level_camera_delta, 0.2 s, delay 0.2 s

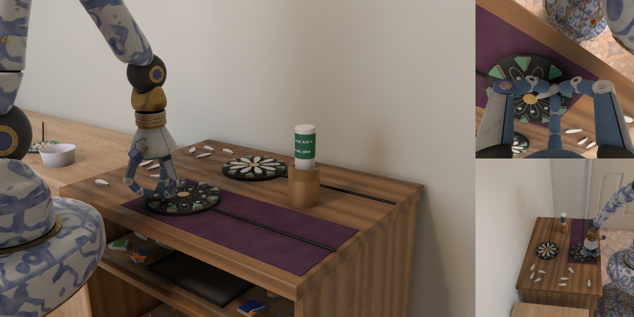R -176 369 902, 0 100 0, -76 0 65, 17, tips 0 -18 133, 13 8 133, -14 9 133. Base. Camera 391, -1 31 95, 100 3 0

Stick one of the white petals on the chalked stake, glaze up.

R498504502500503501486t500504498i498499499m504495496 B500500500
